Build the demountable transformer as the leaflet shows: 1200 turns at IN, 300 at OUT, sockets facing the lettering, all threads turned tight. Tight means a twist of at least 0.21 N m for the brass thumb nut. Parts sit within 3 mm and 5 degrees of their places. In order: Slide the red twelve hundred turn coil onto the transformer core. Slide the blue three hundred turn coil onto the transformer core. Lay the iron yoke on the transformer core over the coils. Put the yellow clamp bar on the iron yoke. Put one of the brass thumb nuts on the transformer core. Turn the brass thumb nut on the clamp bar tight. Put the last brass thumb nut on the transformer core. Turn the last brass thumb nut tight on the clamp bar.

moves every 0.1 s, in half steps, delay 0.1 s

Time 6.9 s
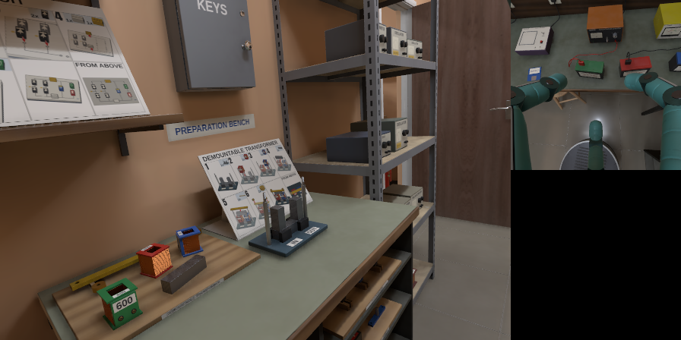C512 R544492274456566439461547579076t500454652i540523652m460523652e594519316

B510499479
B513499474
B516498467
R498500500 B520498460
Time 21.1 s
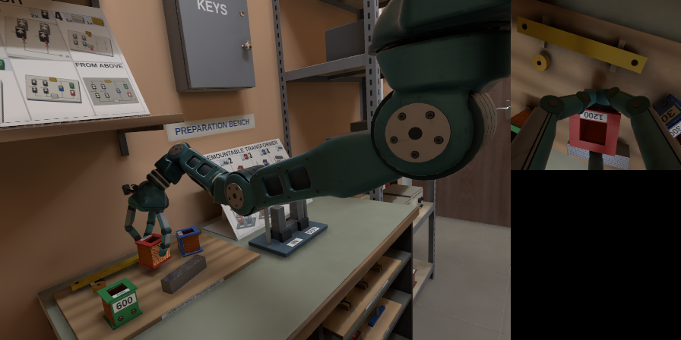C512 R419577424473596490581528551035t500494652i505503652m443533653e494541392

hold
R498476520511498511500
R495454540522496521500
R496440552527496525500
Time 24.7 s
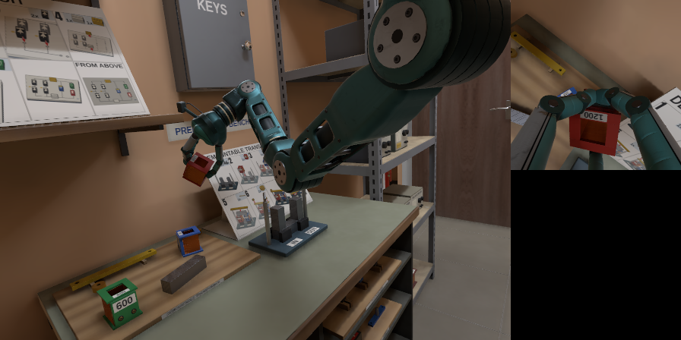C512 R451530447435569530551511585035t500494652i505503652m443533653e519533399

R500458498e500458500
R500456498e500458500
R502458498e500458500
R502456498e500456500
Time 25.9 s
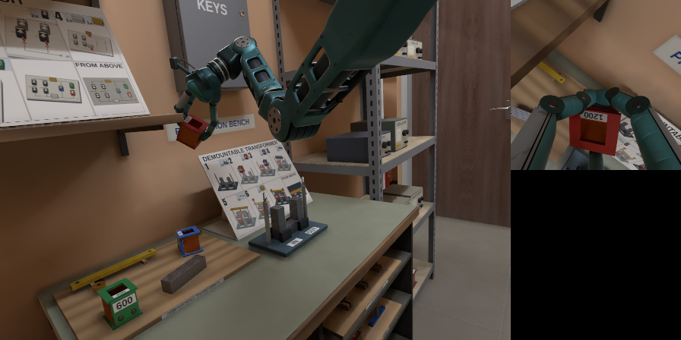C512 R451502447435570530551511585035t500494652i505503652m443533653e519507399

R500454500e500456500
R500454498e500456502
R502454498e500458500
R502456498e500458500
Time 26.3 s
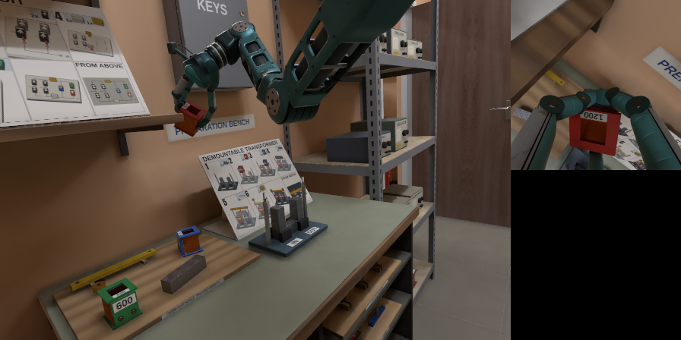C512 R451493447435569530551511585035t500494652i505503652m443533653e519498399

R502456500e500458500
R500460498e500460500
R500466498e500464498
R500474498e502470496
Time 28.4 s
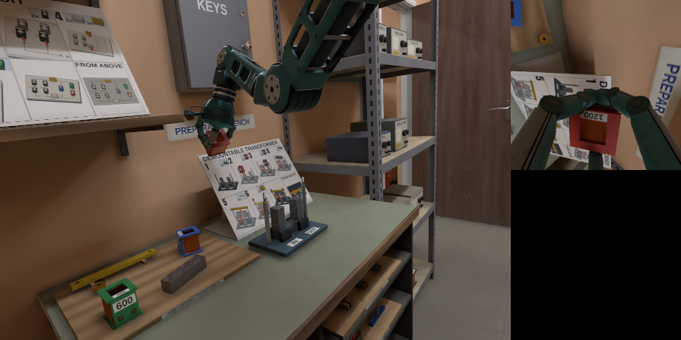C512 R464522463455570556495436576035t500494652i505503652m443533653e519494390

R565562492526460455500
R570554486522458454500
R575548483518456454500
R575540479514456453500
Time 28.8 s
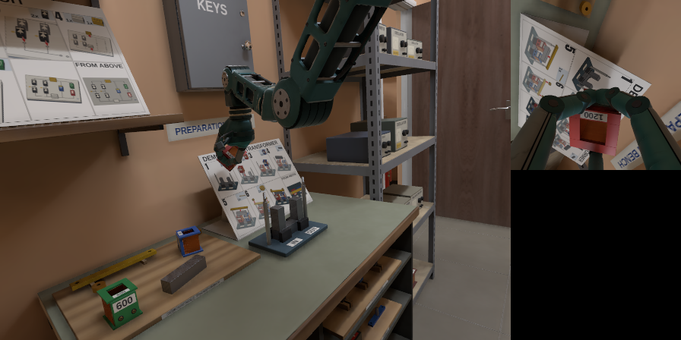C512 R477536461461574555452432556035t500494652i505503652m443533653e522501384

R575534477510456453500
R576528473504456452500
R576524471500458452500
R572518471494458451500
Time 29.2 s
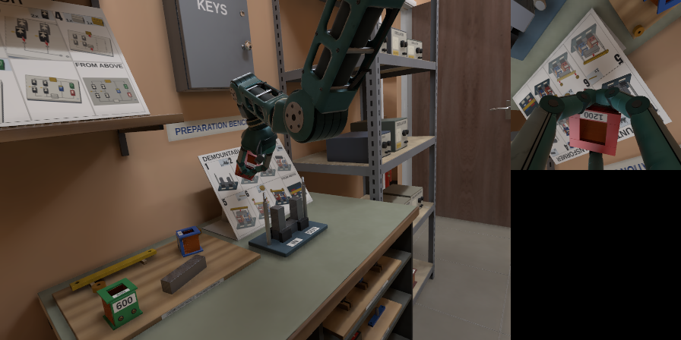C512 R493545456470582548418452531035t500494652i505503652m443533653e526507378

R564514470488458450500
R556512469482460451500
R548514468480462453500
R536514470476464453500
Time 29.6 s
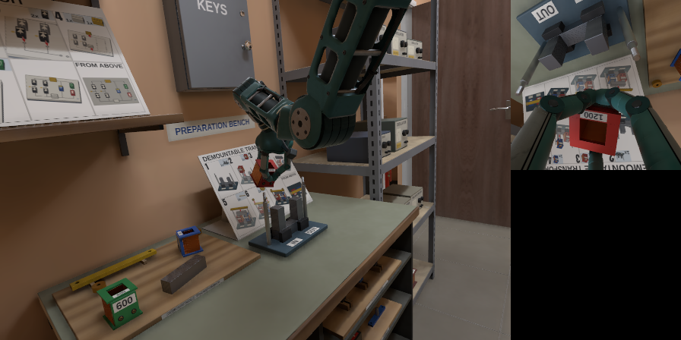C512 R507548450486592536402482508035t500494652i505503652m443533653e527509375

R524516471472466452500
R510516471469466454500
R499518474471470458500
R496520483481482474500
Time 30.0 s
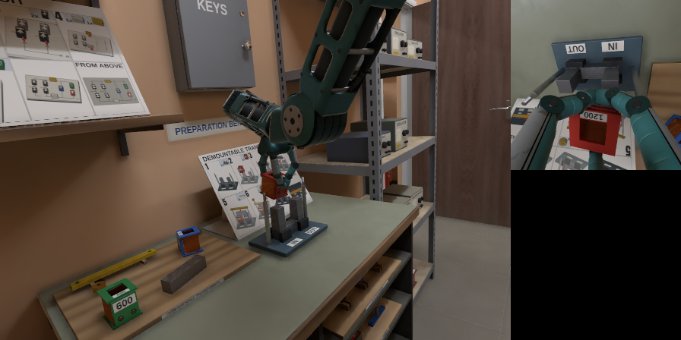C512 R514553442515598513404518479035t500494652i505503652m443533653e523508375

R497522494
R500514498
hold
hold
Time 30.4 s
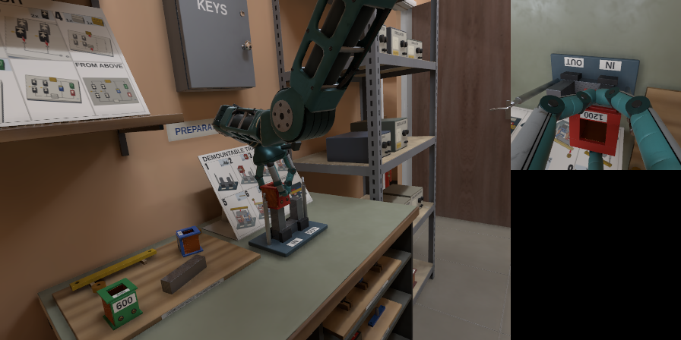C512 R514557440526596505409527469035t500494652i505503652m443533653e520506377

hold
R500502500
R500504500502498502500
R500504500
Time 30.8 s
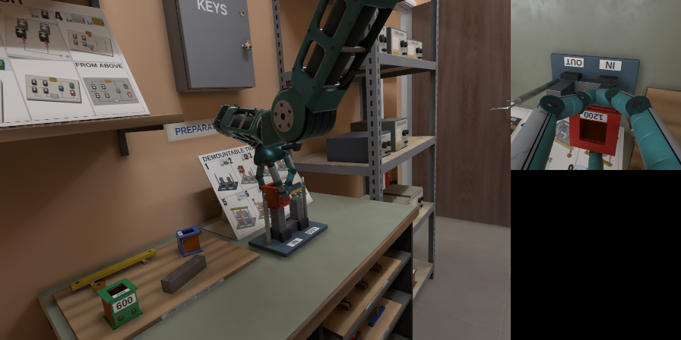C512 R514558440526596506409526469035t500494652i505503652m443533653e520506376

R500504498
R500506498
R500508500
hold
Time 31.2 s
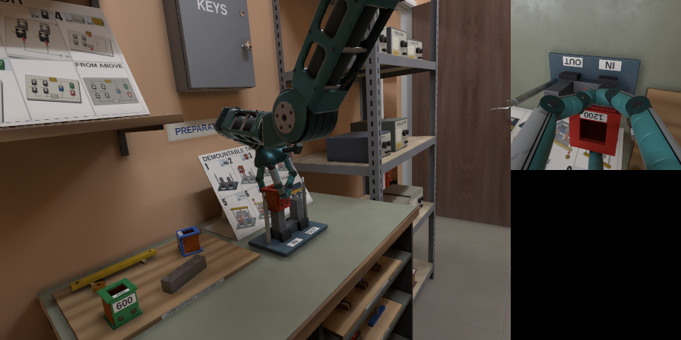C512 R514559440525597506409526469035t500494652i505503652m443533653e521506376

hold
hold
R500510500
R498526498
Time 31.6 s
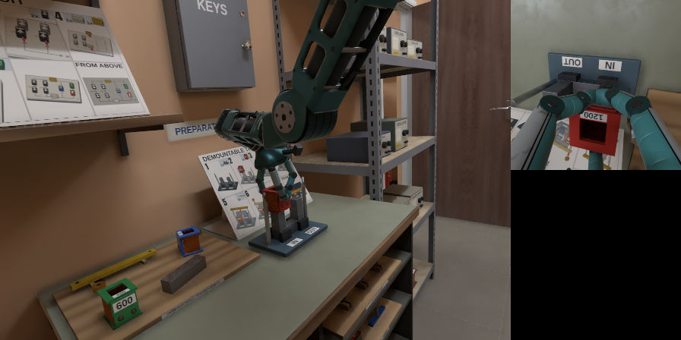C512 R514560440525597506409526469035t500494652i505503652m443533653e521506376

R498534498500502500500
R500532500
R500532500
R500532498
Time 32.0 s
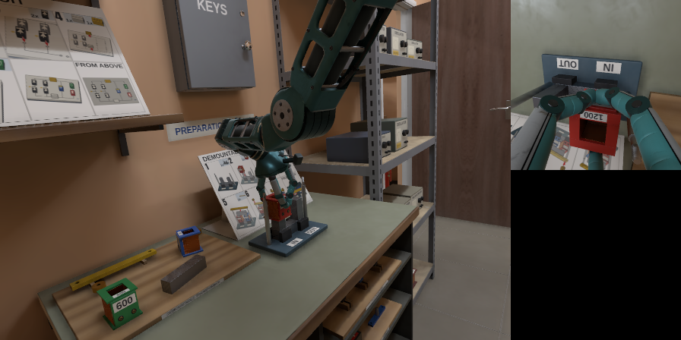C512 R514567440526596506408526469035t500494652i505503652m443533653e520505377

R500530498
R500526500
R500518500
R500510500
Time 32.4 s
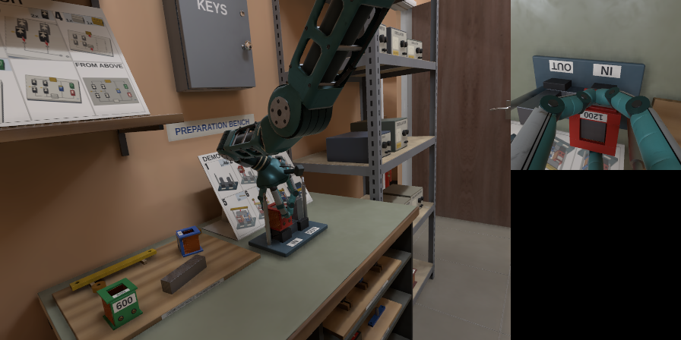C512 R514574440526596506408526469035t500494652i505503652m443533653e519504378

R500504500
hold
hold
R500500500500500500500t500508494i487493490m509495502
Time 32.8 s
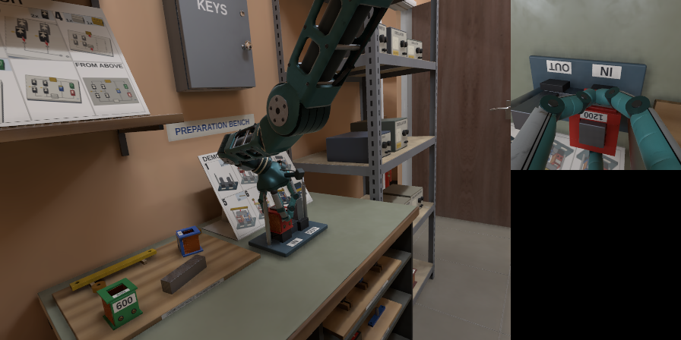C512 R514575440526596506408526469035t500494652i505503652m443533653e518503379

Rt500490500i507504500m494504500
Rt500489500m493504500
Rt500490501i508504501m492505499
Rt500494501i509505502m493504499
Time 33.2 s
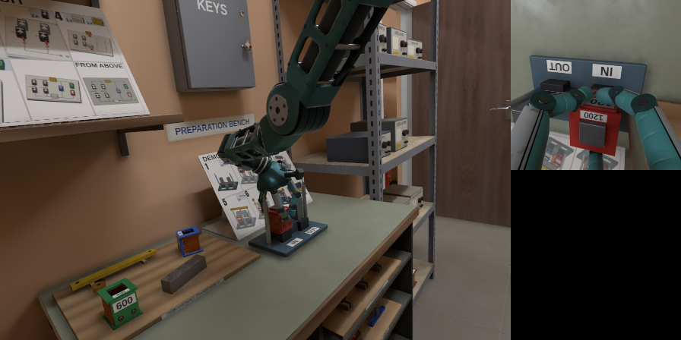C512 R514575440526596506408526469049t500485652i510506651m437536653e518503379

Ri505503501m497502499
Rt500499500
hold
Rt500501500m501500500
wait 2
R500480500
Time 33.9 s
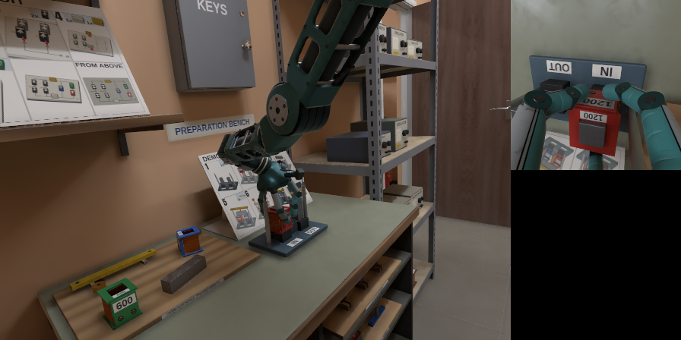C512 R514575440526596506408526469059t500482652i516509653m433538652e518503379

R500460498
R502450496
R502452498502498500500
R500460498509494505500
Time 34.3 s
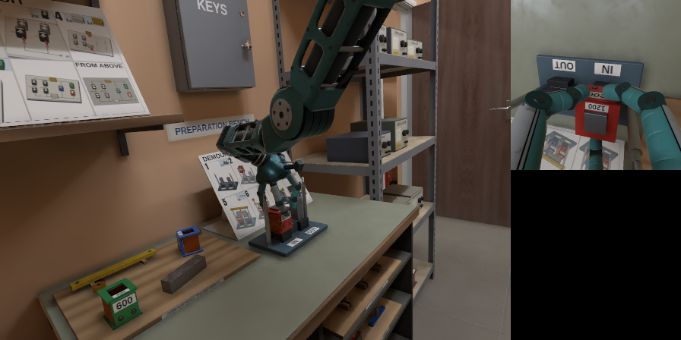C512 R514569439525597506408526469058t500482652i516509653m433538652e520505377

R496468498517488512500
R499472492522484517500
R499470490526482517500
R495470489528480518500
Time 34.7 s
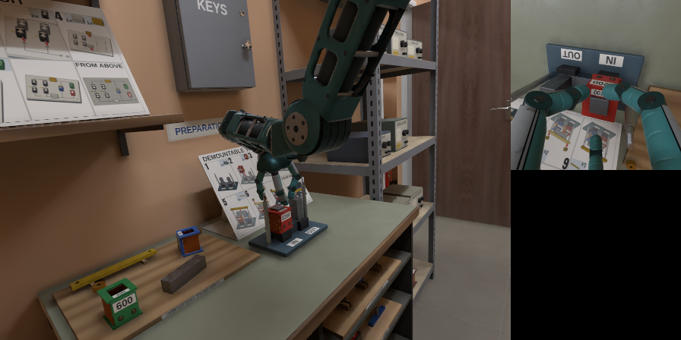C512 R514561439517597518409523465058t500482652i516509653m433538652e525512368

R491468491528478518500
R489468493526478517500
R485466492524478517500
R477462491524476517500
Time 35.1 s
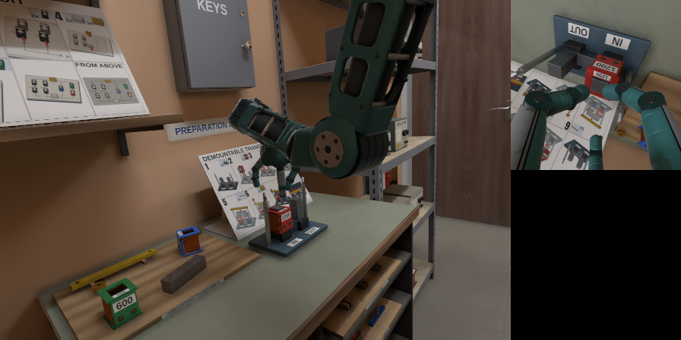C512 R512554438501592539413520456058t500482652i516509653m433538652e533519355

R471456492524474515500
R461452493521472511500
R450446494519470508500
R438440498515466506500
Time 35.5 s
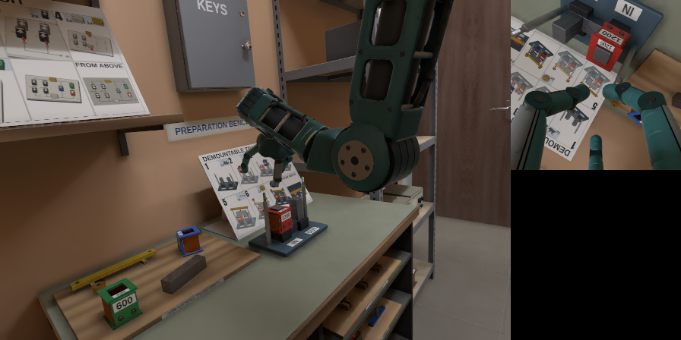C512 R505545437484584552420520443058t500482652i516509653m433538652e539522347

R430438499512464501500
R423434503504464499500
R423434505499464496500
R428438509493464493500
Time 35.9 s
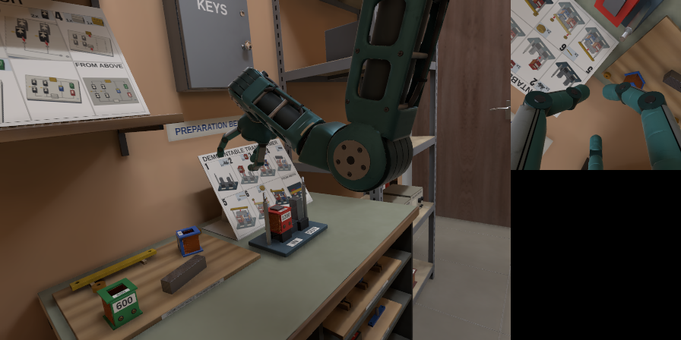C512 R491532436469579552436524427058t500482652i516509653m433538652e536521349

R434444512487466492500
R442450515481468492500
R450456516479470489500
R458460517477474489500
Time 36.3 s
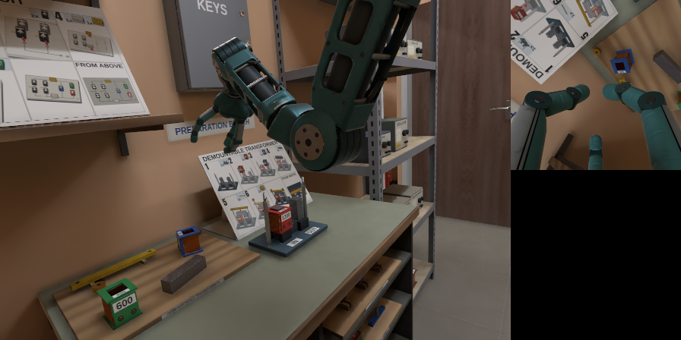C512 R476520439462585536458519411058t500482652i516509653m433538652e524514362

R462464517475474491500
R466466518473476491500
R470470516475478491500
R481480510485486494500
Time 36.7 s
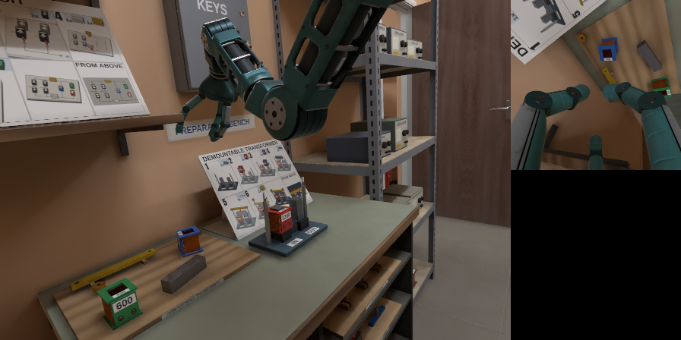C512 R468512442464592513477505403058t500482652i516509653m433538652e515503377

R494492503494494497500
hold
hold
hold
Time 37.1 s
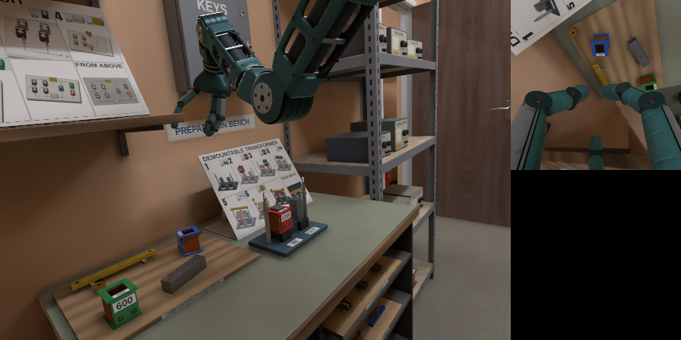C512 R465510443466594504484498401058t500482652i516509653m433538652e512497382

hold
R500504502
R500510500e500508500
R500518500e500518500
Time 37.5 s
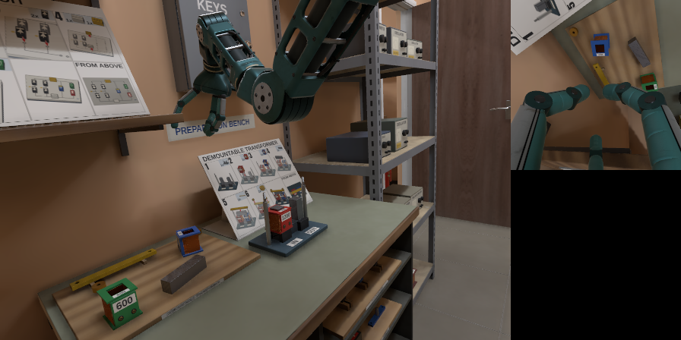C512 R465510443466594504483498401058t500482652i516509653m433538652e513497382

R500526498e500528502
R500534500e500536502
R500544500e500542500
R500552500e502546498
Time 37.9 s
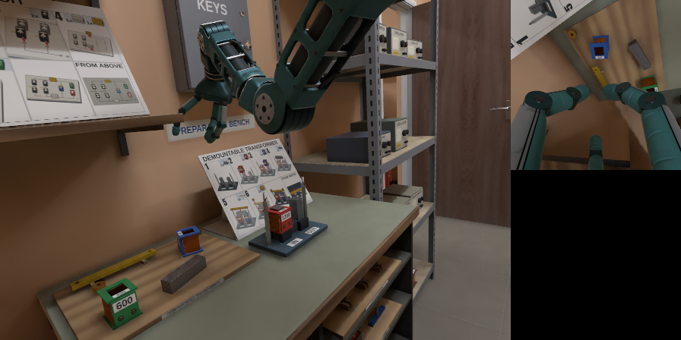C512 R465516443466594504483498401058t500482652i516509653m433538652e513503382

R500552500e502546496
R500546500e502544498
R500542500e500542500
R500542500e500542500
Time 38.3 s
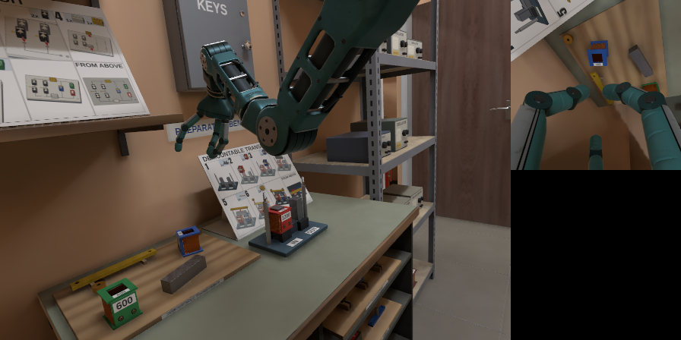C512 R465526443466594504483498401058t500482652i516509653m433538652e513513382

R500542500e500542500
R500540500e500542502
R500542500e500542502
R500544500e500542500
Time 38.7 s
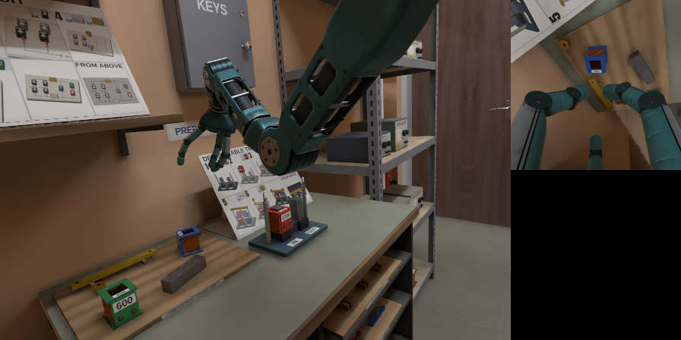C512 R465534443466594504483498401058t500482652i516509653m433538652e513522382

R500542500e500542500
R500540500e500542502
R500542500e500542502
R500542500e500542500
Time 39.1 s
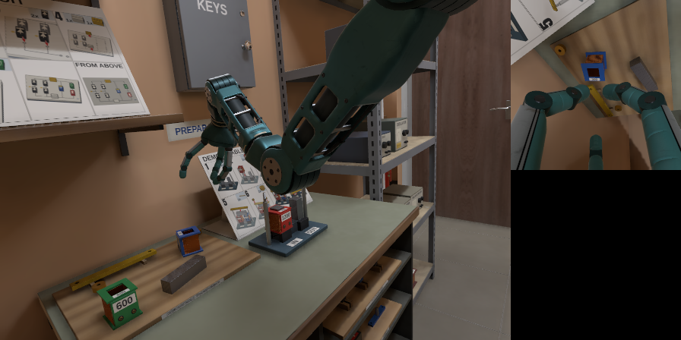C512 R465544443466594504483498401058t500482652i516509653m433538652e513531382

R500542500e500542500
R500542500e500542500
R500540500e500542500
R500540500e500542502
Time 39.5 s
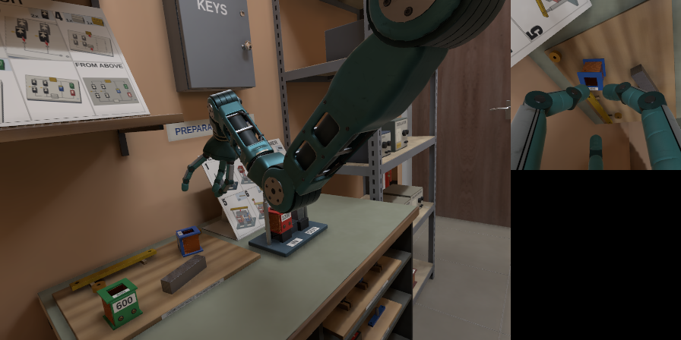C512 R465553443466594504483498401058t500482652i516509653m433538652e513539382

R500542500e500544500
R500544500e500544500
R500546500e500544500
R500544500e500544500
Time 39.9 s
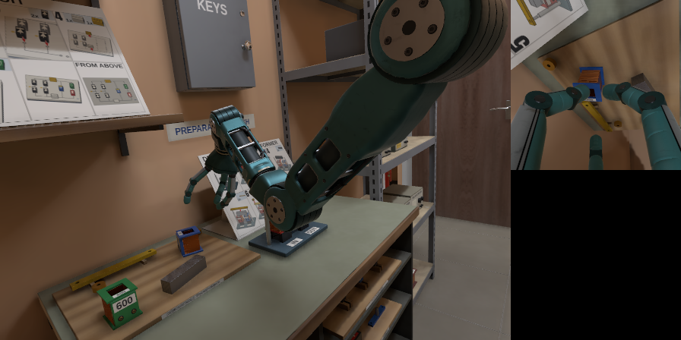C512 R465562443466594504483498401058t500482652i516509653m433538652e513549382

R500542498e500544500
R500540498e500542502
R500534500e498538504
R500526500e497532506
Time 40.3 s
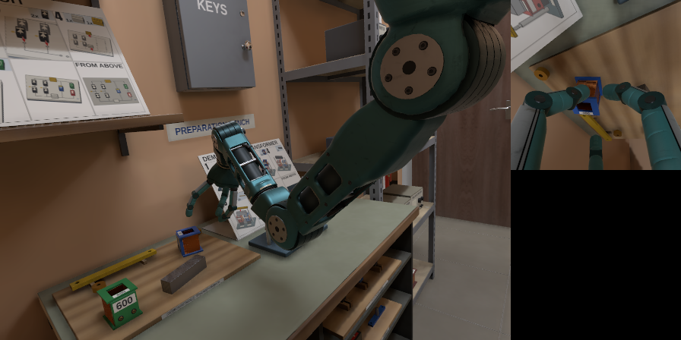C512 R466571443466594504483498401058t500482652i516509653m433538652e513558382

R500516500e498520504
hold
hold
hold
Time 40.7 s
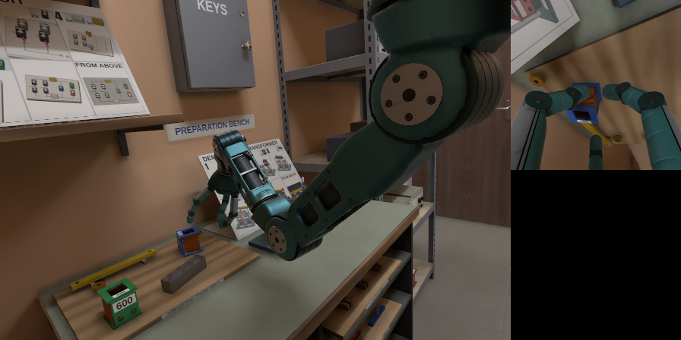C512 R465575443466594504483498401058t500482652i516509653m433538652e512562382

hold
hold
R471496505496494487500
R442490509489488476500
R436490514483486472500
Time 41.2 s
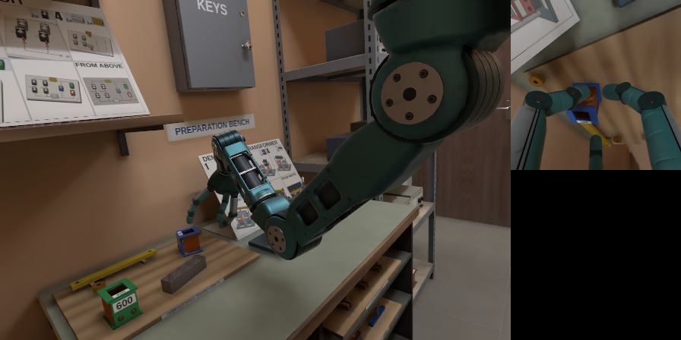C512 R464575443469595502485498401058t500482652i516509653m433538652e511560383

R448496516481486474500
R460498515483488476500
R466500514483490478500
R479502507488494484500
